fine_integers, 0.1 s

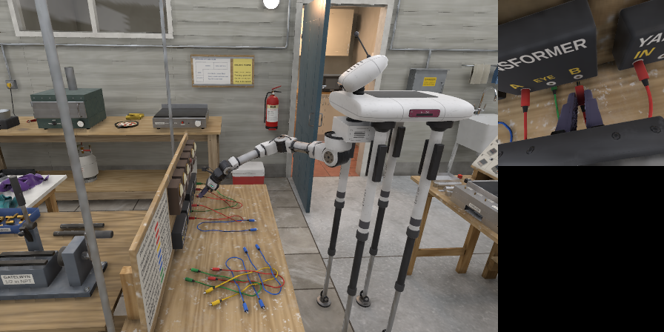R 930 -201 73, 65 0 -76, -4 -100 -3, 13. Base. Camera 806 1383 889, -9 -92 -37, -100 9 1
92994,-20062,7337,-29331,737,-10879,1268,0,0,0

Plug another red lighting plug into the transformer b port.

93729,-20168,7287,-29334,741,-10879,0,17,-6,1
